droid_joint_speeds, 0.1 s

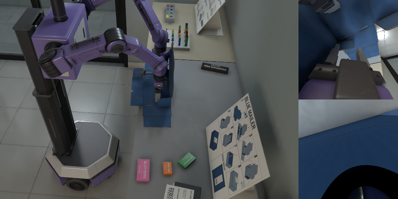R joints 113 -14 22 73 -10 -49 51, 533 -24 15, 0 0 -100, 0 -100 0, 94. L joints 120 17 34 93 -43 -54 -62, 539 143 78, 7 0 -100, -82 57 -6, 55. Torso joints 756. Base. Camera 552 -1223 1175, -4 70 -71, 100 7 2

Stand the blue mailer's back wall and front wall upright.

[0.00, 0.00, 0.00, 0.00, 0.00, 0.00, 0.00, 0.00, 0.00, 0.00, 0.00, 0.00, 0.00, 0.00, 0.00, 0.42, 0.000, 0.000, 0.000, 0.00]
